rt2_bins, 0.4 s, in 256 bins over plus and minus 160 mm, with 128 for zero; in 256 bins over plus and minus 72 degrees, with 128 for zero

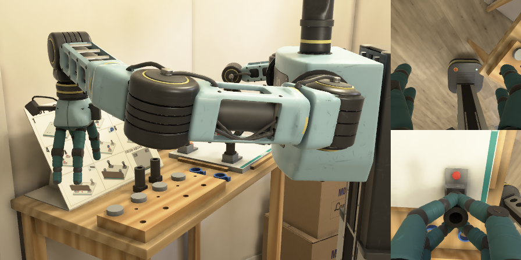R 204 -540 69, 0 -5 -100, -89 45 -3, 0, tips 20 -3 130, 19 6 131, -19 6 131, -19 -6 131. L 513 122 208, 0 0 -100, 0 -100 0, 112, tips 19 66 131, 19 -66 131, -19 -66 131, -19 66 131. Base. Camera 238 944 512, 6 -96 -27, -100 -6 0

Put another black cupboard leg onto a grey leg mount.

0 128 125 121 132 129 128 255 128 128 128 128 128 128 128 128 128 128 128 128 128 128 128 128 128 128 0 128 128 128 128 128 128 128 128 128 128 128 128 128 128 128
